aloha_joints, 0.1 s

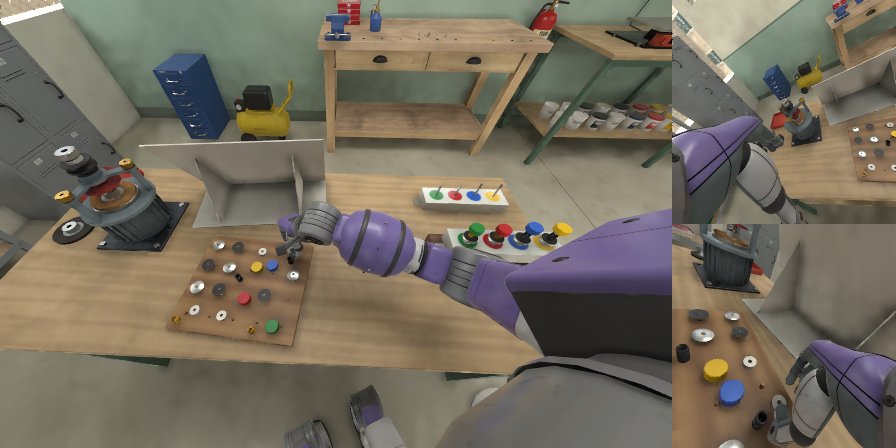R joints 48 27 -47 104 17 -66 46, 491 -46 34, -2 16 -99, 99 16 0, 17, tips 17 24 106, 17 70 107, 6 43 74, -10 40 66. L joints 81 117 -30 127 106 -69 23, 339 382 429, 0 0 -100, -100 0 0, 96, tips 15 12 123, 21 -106 124, 4 -106 125, -12 -107 122. Torso joints 449. Base. Head -24 53. Camera 146 -30 566, 55 -25 -80, -41 -91 0
[1.407, 2.034, -0.529, 2.224, 1.845, -1.198, 0.404, 1.00, 0.015, 0.012, 0.123, 0.021, -0.106, 0.124, 0.004, -0.106, 0.125, -0.012, -0.107, 0.122, 0.833, 0.470, -0.828, 1.815, 0.302, -1.153, 0.801, 0.18, 0.017, 0.024, 0.106, 0.017, 0.070, 0.107, 0.006, 0.043, 0.074, -0.010, 0.040, 0.066, 0.449, 0.000, 0.000, 0.000, -0.420, 0.926]

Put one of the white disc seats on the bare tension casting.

[1.407, 2.034, -0.529, 2.224, 1.845, -1.198, 0.404, 1.00, 0.015, 0.012, 0.123, 0.021, -0.106, 0.124, 0.004, -0.106, 0.125, -0.012, -0.107, 0.122, 0.827, 0.466, -0.830, 1.799, 0.295, -1.136, 0.799, 0.18, 0.017, 0.024, 0.106, 0.017, 0.070, 0.107, 0.006, 0.044, 0.074, -0.010, 0.040, 0.066, 0.449, 0.000, 0.000, 0.000, -0.423, 0.926]
